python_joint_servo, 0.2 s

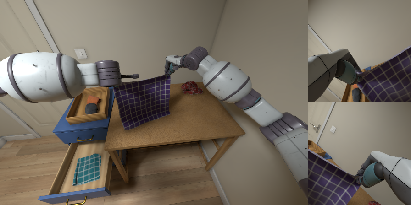R joints 71 43 -44 101 43 -57 26, 857 -185 1148, 39 13 -91, 86 30 41, 0, tips 19 50 153, 29 63 155, 6 60 154. L joints 112 44 -99 120 29 -86 95, 748 131 1158, 39 10 -91, -89 -21 -41, 0, tips 18 -50 154, 26 -63 155, 6 -63 156. Torso joints 524. Base. Head -7 41. Camera 166 -10 1506, 75 -9 -66, -12 -99 0
right.servo_j([1.240, 0.754, -0.760, 1.757, 0.746, -0.988, 0.446])
right.gripper.move(0.000)
right.move_thumb(0.019, 0.050, 0.153)
right.move_index(0.029, 0.063, 0.155)
right.move_middle(0.006, 0.060, 0.154)
left.servo_j([1.953, 0.768, -1.731, 2.087, 0.515, -1.503, 1.657])
left.gripper.move(0.000)
left.move_thumb(0.018, -0.050, 0.154)
left.move_index(0.026, -0.063, 0.155)
left.move_middle(0.006, -0.063, 0.156)
torso.move(0.524)
base.move(0.000, 0.000, 0.000)
head.move(-0.120, 0.721)

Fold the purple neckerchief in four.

right.servo_j([1.262, 0.706, -0.782, 1.676, 0.739, -0.983, 0.425])
right.gripper.move(0.001)
right.move_thumb(0.024, 0.077, 0.142)
right.move_index(0.028, 0.043, 0.147)
right.move_middle(0.007, 0.052, 0.150)
left.servo_j([1.933, 0.766, -1.735, 2.019, 0.520, -1.441, 1.632])
left.move_thumb(0.024, -0.079, 0.142)
left.move_index(0.028, -0.044, 0.147)
left.move_middle(0.007, -0.053, 0.150)
torso.move(0.525)
